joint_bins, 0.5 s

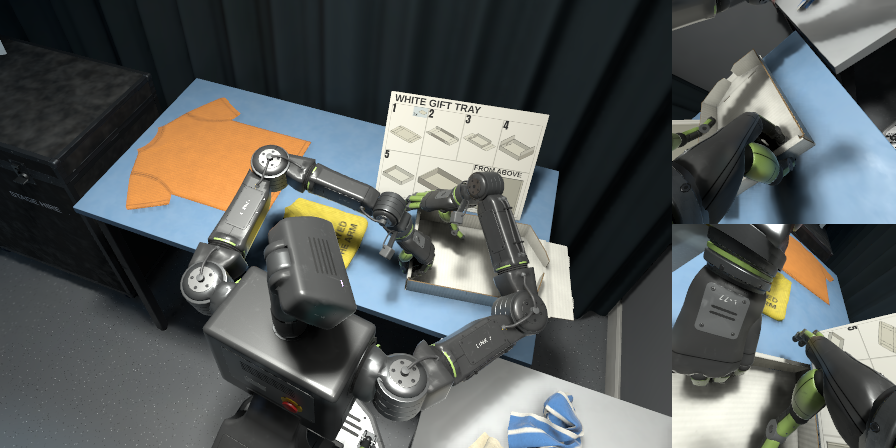R joints 83 33 -62 79 100 -86 -38, 524 -112 870, -1 -6 -100, 10 99 -6, 96, tips 15 -36 106, 21 130 107, 4 130 108, -13 131 105, -31 125 84. L joints 103 11 -97 97 -85 55 -168, 403 -111 822, -2 13 -99, -26 96 13, 4, tips 17 -36 123, 23 -54 124, 5 -55 123, -12 -54 120, -27 -56 109. Torso joints 232. Base. Camera -324 -269 1892, 56 29 -78, 48 -88 1

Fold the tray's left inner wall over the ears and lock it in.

114 131 126 134 121 139 124 255 128 128 128 128 128 128 128 128 128 128 128 128 128 128 128 128 128 128 128 128 128 128 0 127 129 129 128 128 128 129 127 129 128 128 128 128 128 128 128 128 128 128
